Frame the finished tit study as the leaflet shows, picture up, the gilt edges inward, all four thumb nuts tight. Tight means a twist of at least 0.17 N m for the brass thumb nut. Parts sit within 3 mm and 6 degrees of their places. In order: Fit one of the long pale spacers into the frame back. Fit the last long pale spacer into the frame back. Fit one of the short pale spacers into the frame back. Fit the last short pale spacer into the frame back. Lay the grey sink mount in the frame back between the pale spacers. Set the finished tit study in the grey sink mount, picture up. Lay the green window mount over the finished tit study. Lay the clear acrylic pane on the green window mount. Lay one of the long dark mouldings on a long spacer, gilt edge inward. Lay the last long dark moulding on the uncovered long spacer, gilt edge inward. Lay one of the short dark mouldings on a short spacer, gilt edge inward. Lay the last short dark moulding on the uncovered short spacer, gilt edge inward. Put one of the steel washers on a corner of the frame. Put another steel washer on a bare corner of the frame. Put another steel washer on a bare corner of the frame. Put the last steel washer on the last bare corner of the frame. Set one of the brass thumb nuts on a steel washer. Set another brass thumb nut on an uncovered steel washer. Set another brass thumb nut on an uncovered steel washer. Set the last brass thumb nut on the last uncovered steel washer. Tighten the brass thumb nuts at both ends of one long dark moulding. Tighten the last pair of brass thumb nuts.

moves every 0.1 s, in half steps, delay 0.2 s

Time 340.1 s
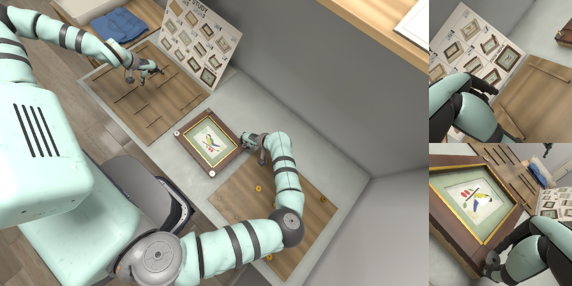C569 R550703322500600500427500569010t512523605i513554605m505536561e556633241 L451679383500600500420500439060t513510603i513411604m505464562e362609370

R499498494
hold
R501498496
R501498498
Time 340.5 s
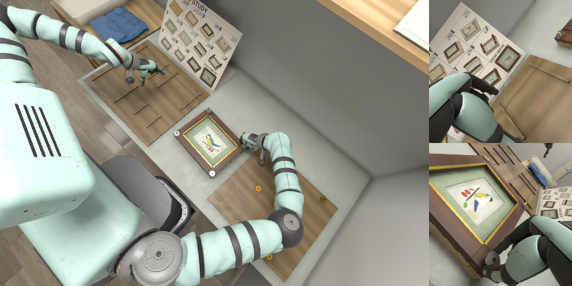C569 R550703322500600500427500569010t512522605i513554605m505536561e556634241 L451678383500600500420500440060t513510603i513411604m505464562e362609370

R500498500
R497500501
hold
R499498497
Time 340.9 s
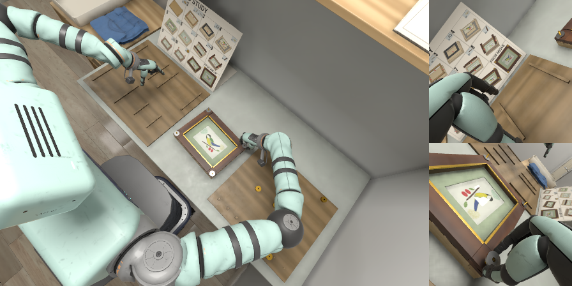C569 R550703322500600500427500569010t512522605i513554605m505536561e556634241 L451678383500600500420500440060t513510603i513411604m505464562e362609370

hold
hold
R499498497
hold
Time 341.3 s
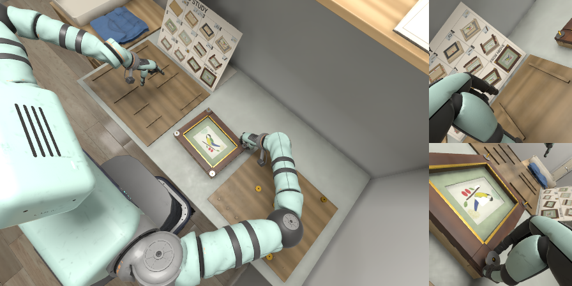C569 R550703322500600500427500569010t512522605i513554605m505536561e556634241 L451678383500600500420500440060t513510603i513411604m505464562e362609370

hold
R499500497
R499502497
R499502497
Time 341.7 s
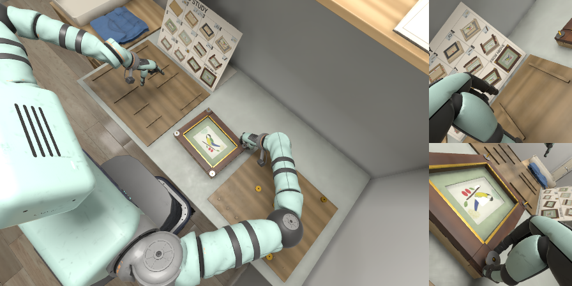C569 R550704322500600500427500569010t512522605i513554605m505536561e556634241 L451678383500600500420500440060t513510603i513411604m505464562e362609370

R499504497
R499504497
R498502499i500499500
R498500499t500501500
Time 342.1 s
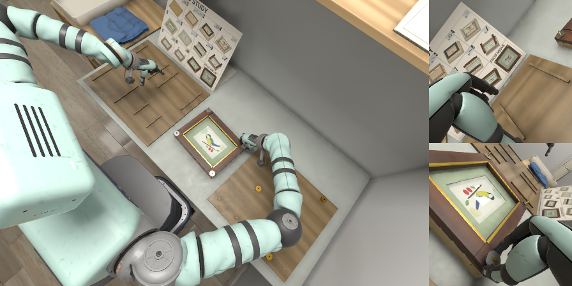C569 R550705322500600500427500569010t512522605i513554605m505536561e555635241 L451678383500600500420500440060t513510603i513411604m505464562e362609370

R499500497t500499500i500501500
Rt500498500i500501500
Rt500497500i500502500
Rt500497500i500503500
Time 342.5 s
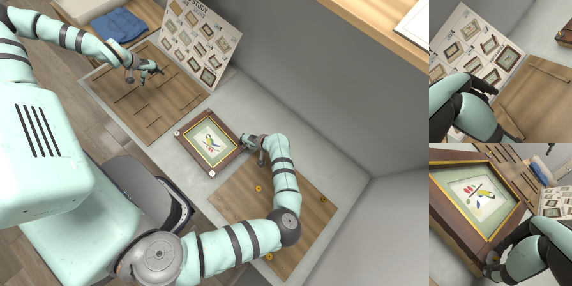C569 R550706322500600500427500569012t512522605i513555606m505536561e555635241 L451678383500600500420500440060t513510603i513411604m505464562e362609370

Rt500495500i500507500
Rm500500501
hold
Ri500501500
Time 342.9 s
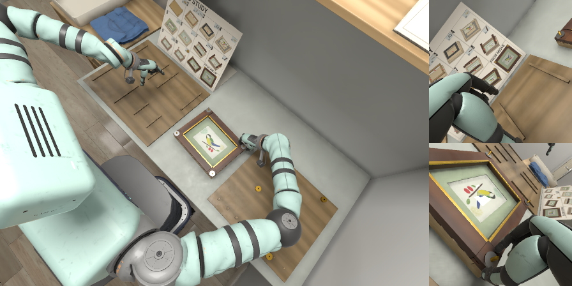C569 R550706322500600500427500569020t512517605i513562606m505536561e555635241 L451678383500600500420500440060t513510603i513411604m505464562e362609370

Rt501500500
hold
Rm500500501
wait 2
R497476498
R499456494500502500500
R508450474500510500500
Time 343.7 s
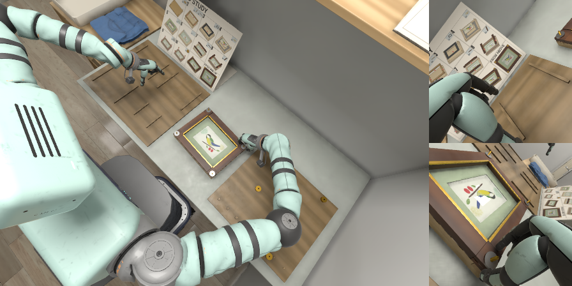C569 R550702322500600500427500569020t513516605i513562606m505536562e556634241 L451678383500600500420500440060t513510603i513411604m505464562e362609370

R515456448500516500500
R525474423500524500500
R531490406500530500500e504468407
R533496399502532501500e498470405
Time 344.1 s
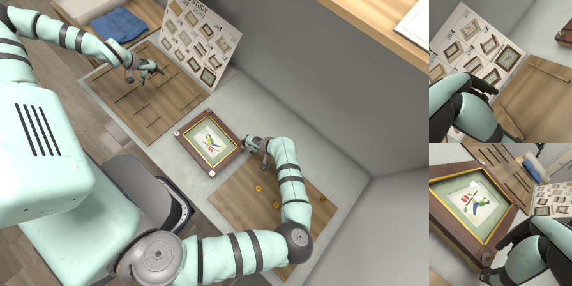C569 R555696309501600500439500579020t513516605i513562606m505536562e558627228 L451678383500600500420500440060t513510603i513411604m505464562e362609370

R532498401501534503500
R532500401499534502500
R531500406499532502500
R526516421499526502500
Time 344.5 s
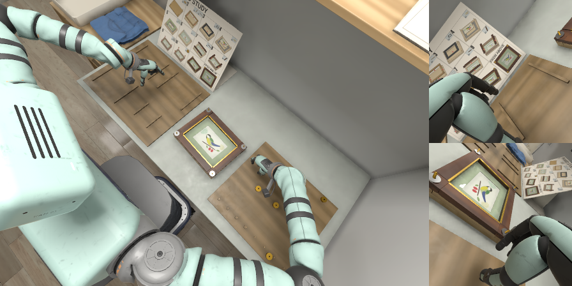C569 R562696288500600501461500592020t513516605i513562606m505536562e556620206 L451678383500600500420500440060t513510603i513411604m505464562e362609370

R518528440498518499500
R510520466498510499500
hold
R498498499
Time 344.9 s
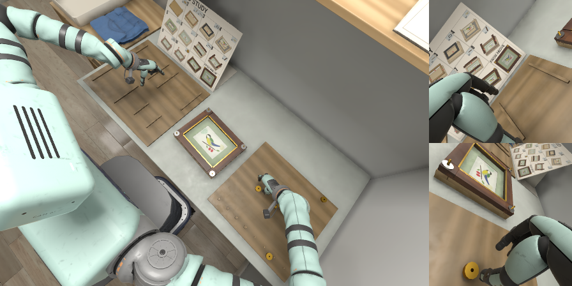C569 R566700277500600500472500596020t513516605i513562606m505536562e553619197 L451678383500600500420500439060t513510603i513411604m505464562e362609370

hold
hold
hold
hold
R497496501
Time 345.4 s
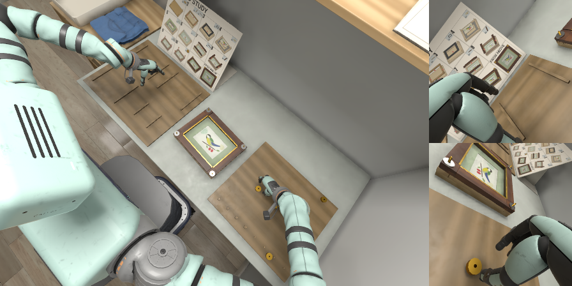C569 R566700277500600500472500596020t513516605i513562606m505536562e553619196 L451678383500600500420500440060t513510603i513411604m505464562e362609370

hold
hold
hold
R497518498
R497538498500502500500
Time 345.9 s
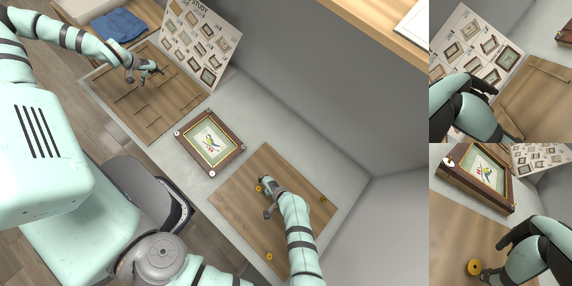C569 R565700277500600500472500596020t513516605i513562606m505536562e553619197 L451678383500600500420500440060t513510603i513411604m505464562e362609370

R499542497
R498534499e506518516
R498524499
R498514499
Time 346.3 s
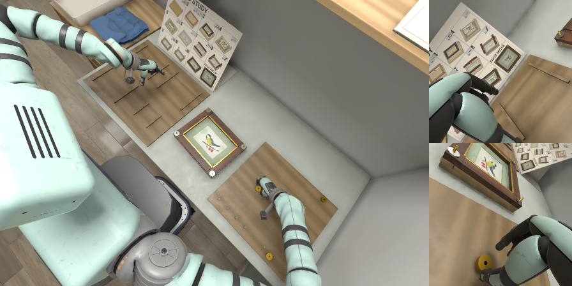C569 R565709277500600500473500596020t513516605i513562606m505536562e554623199 L451678383500600500420500440060t513510603i513411604m505464562e362609370

R498512499
R498510499t500504500i500496500
R498506499t500506500i500494500
R498502499t500506500i500493500
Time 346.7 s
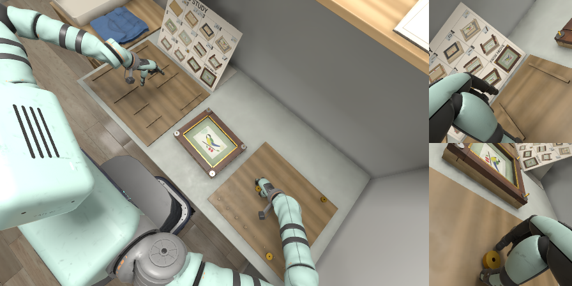C569 R565712277500600500473500596019t513517605i513562606m505536562e554625200 L451678383500600500420500440060t513510603i513411604m505464562e362609370

Rt500506500i500493500
Rt500505500
Rt500503499i500495499
Rt500507497i501492497m500500498
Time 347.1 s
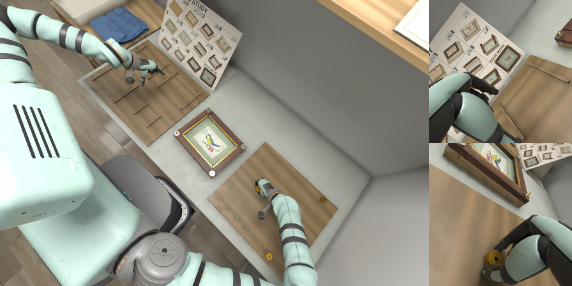C569 R565713277500600500473500596011t513522605i513556606m505536562e554626200 L451678383500600500420500440060t513510603i513411604m505464562e362609370

R498496499t501510496i502489496m500500497
R498484499
R498468499t500511498m500500497
R498446499m500500497
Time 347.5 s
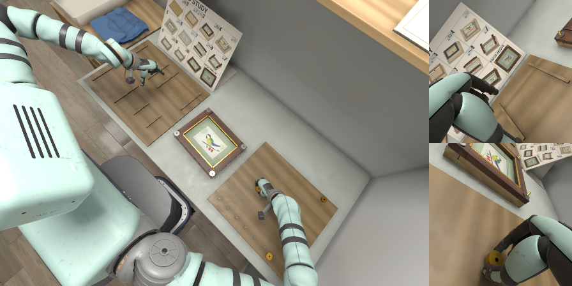C569 R565712277500600500473500596010t513523604i513554605m505536560e554625200 L451678383500600500420500440060t513510603i513411604m505464562e362609370

R494430501t501511498
R477432513i501490497m500500497
R455446528t502512497i501489497
R434468542m500500497
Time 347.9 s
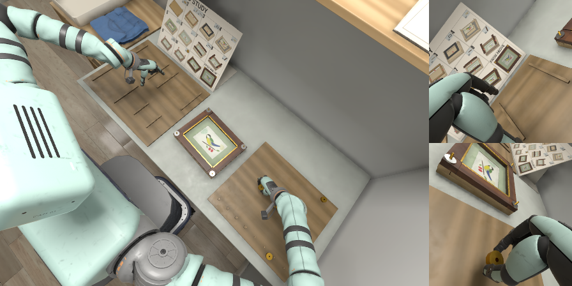C569 R562698279501600500473500596010t513523605i513554605m505536556e553618197 L451678383500600500420500440060t513510603i513411604m505464562e362609370

R415488552e514488540
R409496557502500501500m500501498
R409496557
R409496555
